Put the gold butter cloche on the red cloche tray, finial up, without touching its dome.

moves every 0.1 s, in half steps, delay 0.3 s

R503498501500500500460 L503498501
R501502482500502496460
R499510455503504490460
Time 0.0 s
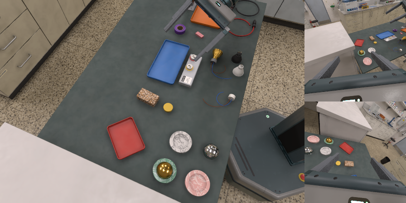C562 R518628367430553453431466564128e587628472 L544623226436553555564498577128e652641176

R497520419504506483460
R494526390506508478460
R495530370507510475473
R495532362508510473500 L502498499
R496536359508510473500e390512316
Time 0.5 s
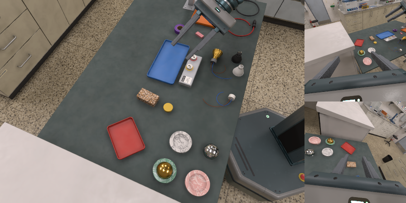C562 R517631357433559455430471565046e574635458 L544623226436553555564498577128e652641176

R497538361508512473500e404478338
R496542363508512473500e417454361
R494544364508512471500e428440376
R491550367508512471500e442450375
R490554370508510471500e458472366
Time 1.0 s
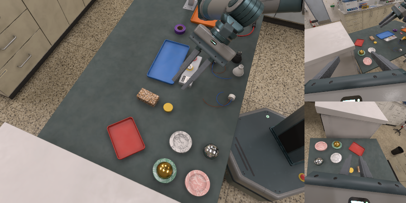C562 R515639329443573464431480569028e552636424 L544623226436553555564498577128e652641176

R489560373506510472500e474496362
R488566375506510472500e485508363
R486574381506510472500
R485580389505510474500
R484584407505510474500
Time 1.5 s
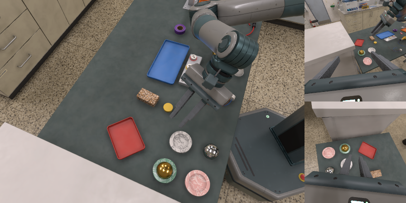C562 R513650302456585472433490574028e543630397 L544623226436553555564498577128e652641176

R485584426504510479500
R486576450503508481500
R486564467501506487500
R491546482501504491500
R495526493
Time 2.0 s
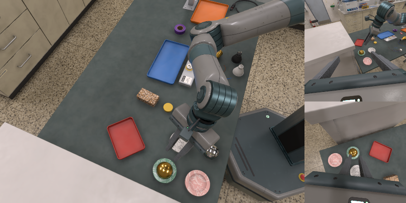C562 R510666284470593479438497578028e544633377 L544623226436553555564498577128e652641176

hold
R501502502497500499500
R501500502
hold
hold
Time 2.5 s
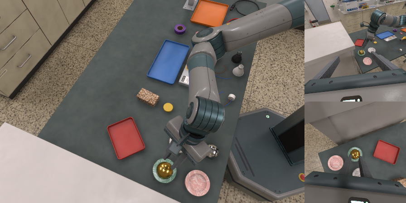C562 R508672281473594480439499579028e545635374 L544623226436553555564498577128e652641176

R498510501
R492526497
R486544493
R483552490
R484552492
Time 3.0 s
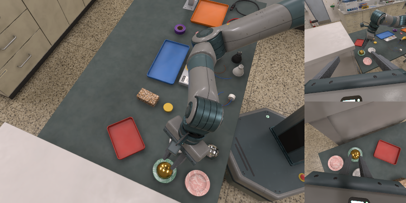C562 R508674281474594479439500579028e545635374 L544623226436553555564498577128e652641176

R484548493
R490540496
R492530497
R495518498
hold
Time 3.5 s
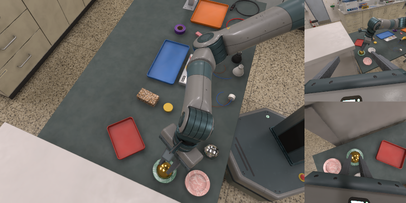C562 R504684279474594480439500579028e547639372 L544623226436553555564498577128e652641176

hold
hold
hold
hold
hold
R503494503
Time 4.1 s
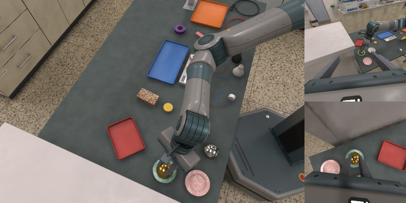C562 R504686279474594479439500579028e547640372 L544623226436553555564498577128e652641176

hold
hold
hold
R502498504500500500472
hold
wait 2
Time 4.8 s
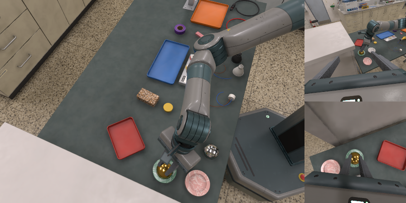C562 R504686279474594479439500579024e547640372 L544623226436553555564498577128e652641176

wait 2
R501488502
R500478504
R491460510500502500500
R479448522500506500500
R456444540500510500500
R434448560501514502500
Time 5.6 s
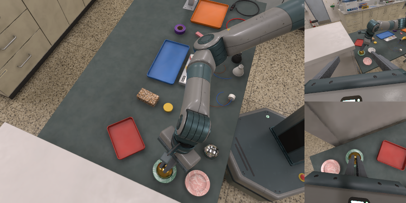C562 R504684279474594479439500579008e547639372 L544623226436553555564498577128e652641176

R416460575501518502500
R407470584499520503500
R404484587499522503500
R402492588499520503500e492486527
R406502586501520502500
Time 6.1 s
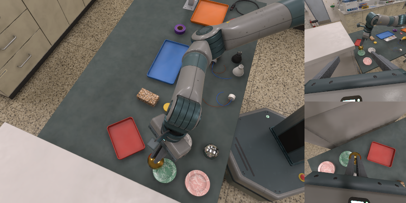C562 R493675288472594482445500584008e543632378 L544623226436553555564498577128e652641176

R411510579501518502500
R425520570501516502500
R439526557499512503500
R456530542
R473532528
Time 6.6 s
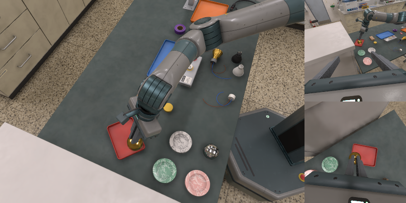C562 R474675305469594486457499590008e542629383 L544623226436553555564498577128e652641176

R485524517
hold
R500504504500500500500
hold
hold
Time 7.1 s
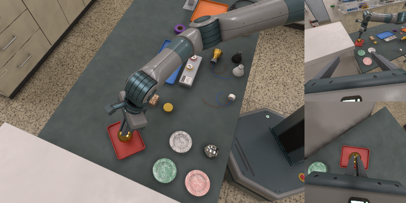C562 R466681311468594487461500592008e543631385 L544623226436553555564498577128e652641176

hold
R501508502
R501520502
R503528501
R503528501
R501522502
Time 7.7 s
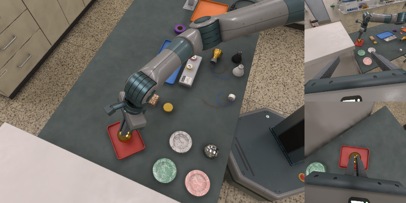C562 R466683311468594487461499592008e543631384 L544623226436553555564498577128e652641176

R502516504
R502510504
hold
hold
hold
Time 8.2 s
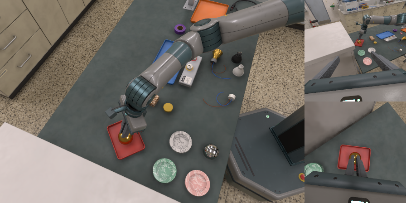C562 R466688311468594487461499592008e544633384 L544623226436553555564498577128e652641176

R503500501500500500540
R503494501500500500540
R505474502500500500527
R509448505
R517420510
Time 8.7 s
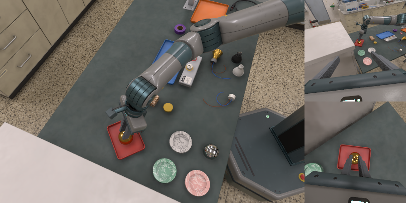C562 R466688311468594487461500592048e544634384 L544623226436553555564498577128e652641176

R527402513499500498500
R535396516
R539404516
R537420515
R532438515
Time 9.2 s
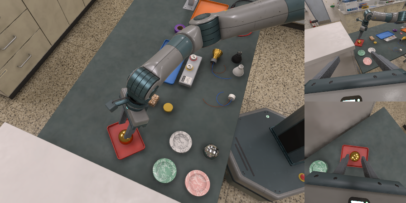C562 R469674313468594487461500592050e542628388 L544623226436553555564498576128e652641176

R522460511
hold
hold
hold
hold
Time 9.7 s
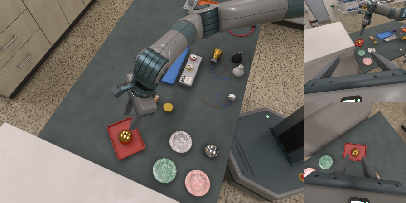C562 R474662315468594487461500592050e541624392 L544623226436553555564498577128e652641176

hold
hold
hold
hold
hold
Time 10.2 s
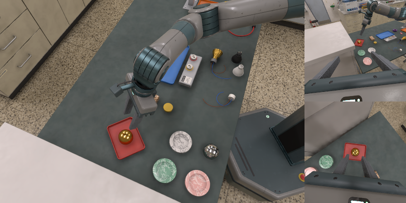C562 R474662315469594487461500592050e541624392 L544623226436553555564498577128e652641176

hold
hold
hold
hold
hold
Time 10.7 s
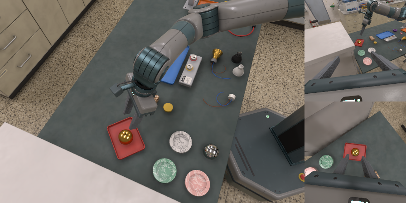C562 R474662315469594487461500592050e541624392 L544623226436553555564498577128e652641176

done
